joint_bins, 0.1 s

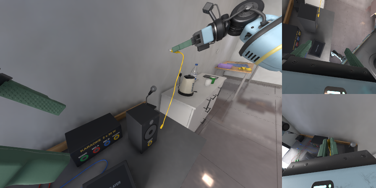R joints 132 34 -69 61 -55 70 -34, 643 -148 1339, 35 84 -42, 92 -38 0, 11. L joints 126 36 -31 132 -64 102 57, 282 114 1268, 33 -53 -78, -78 -62 9, 110. Torso joints 426. Base. Camera 195 0 1362, 88 0 -48, 0 -100 0

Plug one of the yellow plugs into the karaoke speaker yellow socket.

125 130 127 124 125 127 125 0 128 128 128 128 128 128 128 255 128 128 128 128
